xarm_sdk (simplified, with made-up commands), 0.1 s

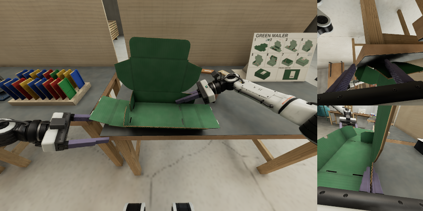R 575 -107 802, 0 89 -45, 100 0 0, 2. L 401 220 806, 33 -84 -43, 93 37 1, 100. Base. Head 0 44. Camera 151 0 1179, 72 0 -69, -1 -100 0
right.set_servo_cartesian([575.0, -106.5, 802.3, -179.7, -63.0, 89.5])
right.set_gripper_position(16)
left.set_servo_cartesian([400.8, 220.0, 806.3, 178.8, 64.2, 110.4])
left.set_gripper_position(663)
base.move(0.0, 0.0, 0.0)
head.move(-0.4, 44.1)

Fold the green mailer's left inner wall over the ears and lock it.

right.set_servo_cartesian([575.0, -105.2, 798.1, -179.7, -60.4, 89.5])
right.set_gripper_position(3)
left.set_servo_cartesian([400.3, 208.1, 825.0, 178.9, 56.6, 107.1])
